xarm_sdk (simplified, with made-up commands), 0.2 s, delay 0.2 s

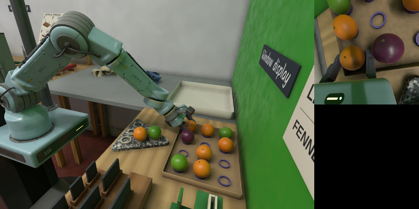R 712 166 25, 70 8 -71, -9 -98 -20, 58. Base. Camera 773 -408 426, -29 85 -45, 94 33 2
arm.set_servo_cartesian([712.0, 165.8, 24.6, -164.6, -42.4, -16.1])
arm.set_gripper_position(684)
base.move(0.0, 0.0, 0.0)

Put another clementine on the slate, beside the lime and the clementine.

arm.set_servo_cartesian([711.5, 167.4, 25.7, -164.6, -42.5, -16.0])
base.move(0.1, 0.0, 0.0)
